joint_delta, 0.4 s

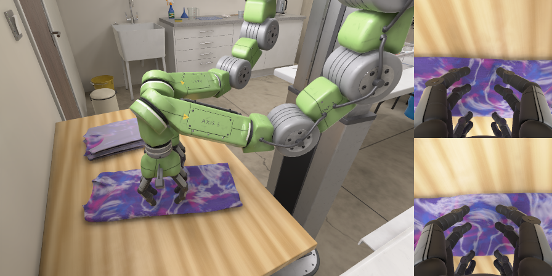R joints -28 -15 55 62 135 127 -5, 435 -14 48, 0 0 -100, -98 21 0, 46, tips 19 -31 146, 18 31 146, -18 31 147, -18 -31 146. L joints -14 -9 37 79 52 -137 -126, 459 103 48, 0 0 -100, 98 -21 0, 46, tips 19 31 147, 18 -31 146, -18 -31 147, -18 31 147. Torso joints 754. Base. Camera 493 528 518, -27 -78 -57, -95 32 1

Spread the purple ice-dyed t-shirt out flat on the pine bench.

R499506482500513479514501t500500501i500500500m500500500r500500500 L500506482499482526482501t500500500i500500500m500500500r500500500 B500500500
